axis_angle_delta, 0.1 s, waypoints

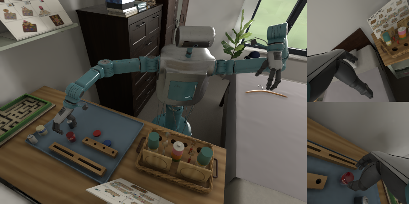R 568 -668 113, 0 0 -100, 69 -72 0, 53, tips 15 13 125, 21 81 126, 4 81 126. L 431 320 394, 0 0 -100, -100 0 0, 96, tips 15 12 123, 21 -106 124, 4 -106 125. Base. Camera 1072 -215 778, -75 0 -66, -3 100 4

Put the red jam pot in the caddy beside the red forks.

right position: 0.2 -0.4 -1.6; rotation: -0.40 -0.66 0.64 0.7; gripper: 5.4; thumb: 0.0 -0.1 0.0; index: 0.0 0.0 0.0; middle: 0.0 0.0 0.0
left position: 0.0 0.0 0.0; rotation: 0.03 -0.97 -0.25 0.1
base: -0.1 0.0 0.0
